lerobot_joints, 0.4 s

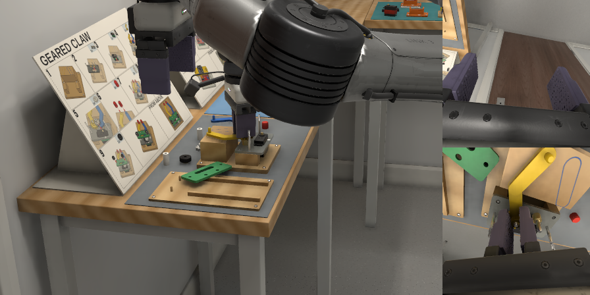R joints 98 31 -114 103 -87 69 40, 509 -127 72, 0 0 -100, 50 -87 0, 12. L joints 109 53 -89 102 105 -104 51, 499 292 315, 0 0 -100, 0 100 0, 94. Torso joints 317. Camera 148 1203 605, 27 -88 -38, -96 -28 -4
{"right_j1.pos": 98.4, "right_j2.pos": 30.8, "right_j3.pos": -114.1, "right_j4.pos": 102.7, "right_j5.pos": -87.1, "right_j6.pos": 69.3, "right_j7.pos": 39.9, "right_grip.pos": 13, "left_j1.pos": 108.7, "left_j2.pos": 53.2, "left_j3.pos": -88.5, "left_j4.pos": 101.9, "left_j5.pos": 104.7, "left_j6.pos": -103.6, "left_j7.pos": 50.6, "left_grip.pos": 100, "t1.pos": 316.7}

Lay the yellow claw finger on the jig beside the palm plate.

{"right_j1.pos": 98.0, "right_j2.pos": 30.7, "right_j3.pos": -114.3, "right_j4.pos": 102.5, "right_j5.pos": -87.4, "right_j6.pos": 69.0, "right_j7.pos": 39.9, "right_grip.pos": 29, "left_j1.pos": 108.7, "left_j2.pos": 53.2, "left_j3.pos": -88.5, "left_j4.pos": 101.9, "left_j5.pos": 104.7, "left_j6.pos": -103.6, "left_j7.pos": 50.6, "left_grip.pos": 100, "t1.pos": 316.7}
